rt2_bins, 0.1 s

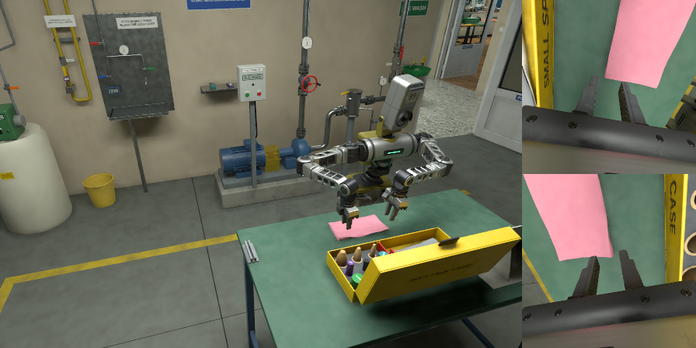R 399 -404 102, -8 10 -99, 100 1 -8, 31. L 398 -184 101, -8 -10 -99, -100 -1 8, 31. Base. Camera 1458 -1076 1037, -84 22 -49, 26 96 -2

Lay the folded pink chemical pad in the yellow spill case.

0 128 128 119 128 130 128 184 127 128 118 129 130 128 184 128 128 128
